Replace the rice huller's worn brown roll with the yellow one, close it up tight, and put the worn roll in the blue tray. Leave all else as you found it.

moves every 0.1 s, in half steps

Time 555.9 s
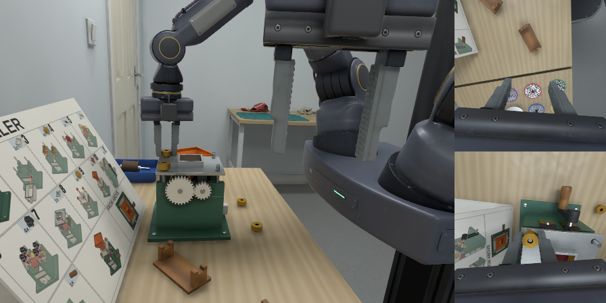C516 R467550414500600500598500522024e524441433 L520516310500600500599500488060e591426320

R504498502498612500500
R504498502500612500500
R504498502500606500512
R502498500500560500500
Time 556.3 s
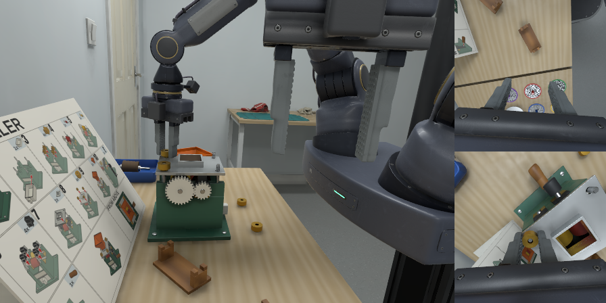C516 R467550414500600500585500448024e527441425 L520516310500600500599500488060e591426320

R502498502500508500500
R502498502500450500500
R502498502500410500500
R502498502500390500500
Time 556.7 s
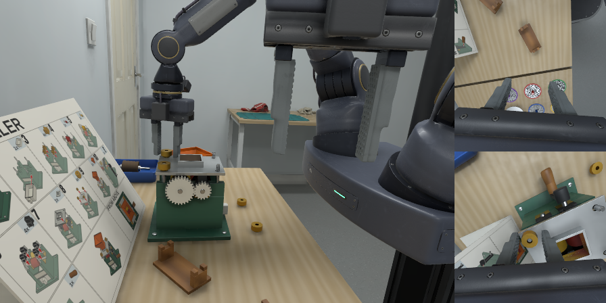C516 R467550414500600500599500488036e526441428 L520516310500600500599500488060e591426320

R502498502500388500500
R502500500500388500500
R500500500500386500500
R500498502500386500500
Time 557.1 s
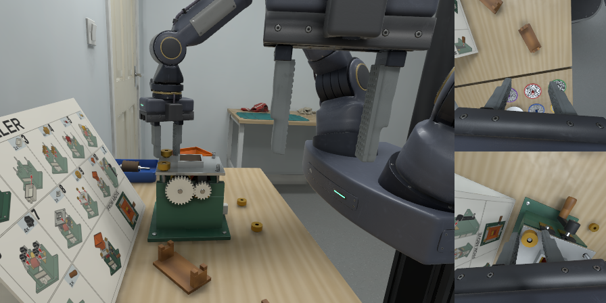C516 R467550414500600500575500566036e523441436 L520516310500600500599500488060e591426320

R502498502500388500500
R502498502500388500500
R502498502500388500500
R502498502500388500500
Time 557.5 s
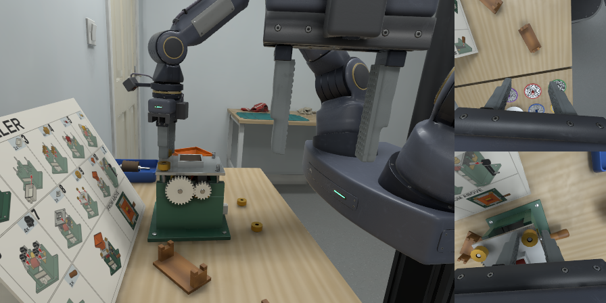C516 R467549414500600500501500600036e520441444 L520516310500600500599500488060e591426320

R502500502500388500500
R502500500500388500500
R500498500500388500500
R502498502500388500500
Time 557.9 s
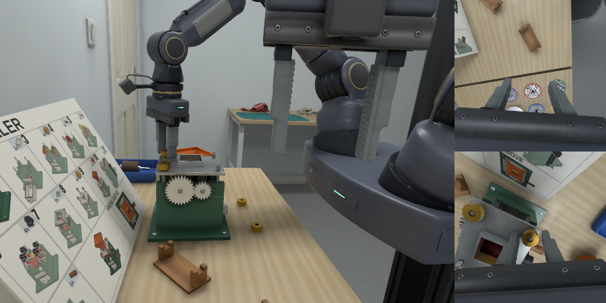C516 R467549414500600500427500569036e517443451 L520516310500600500599500488060e591426320

R502500502500386500500
R502500502500386500500
R502498500500388500500
R502498500500390500500e485520533
